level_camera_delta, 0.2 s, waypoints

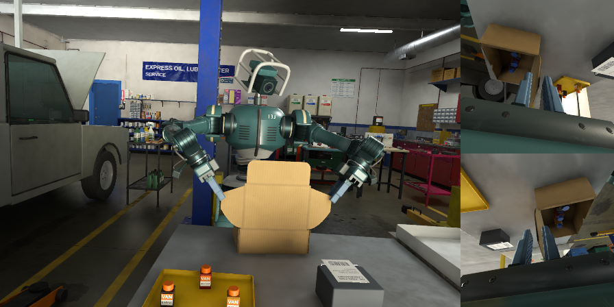R -17 248 956, 57 82 3, -8 2 100, 18. L 349 246 988, -57 82 -7, 8 -3 -100, 19. Base. Camera 1243, 1 12 99, 100 -5 0

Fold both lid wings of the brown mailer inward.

R506509503500502500497 L494509501499498501497 B500500500
